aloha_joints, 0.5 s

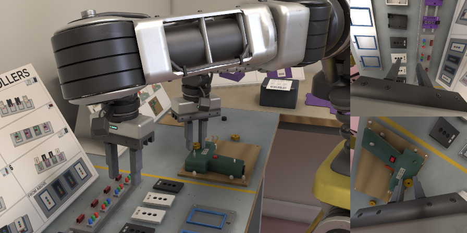R joints 55 14 -78 102 -123 98 114, 350 4 52, 0 0 -100, 53 85 0, 23. L joints 92 73 -110 127 79 -75 150, 329 286 101, 0 0 -100, 100 10 0, 41. Torso joints 420. Base. Camera -163 810 495, 54 -76 -36, -82 -58 -1
[1.597, 1.276, -1.925, 2.209, 1.379, -1.305, 2.625, 0.37, 0.965, 0.250, -1.366, 1.784, -2.139, 1.717, 1.984, 0.21, 0.420, 0.000, 0.000, 0.000]

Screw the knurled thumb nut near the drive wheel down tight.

[1.597, 1.276, -1.925, 2.209, 1.379, -1.305, 2.624, 0.37, 0.853, 0.218, -1.245, 1.780, -2.243, 1.811, 2.701, 0.12, 0.420, 0.000, 0.000, 0.000]
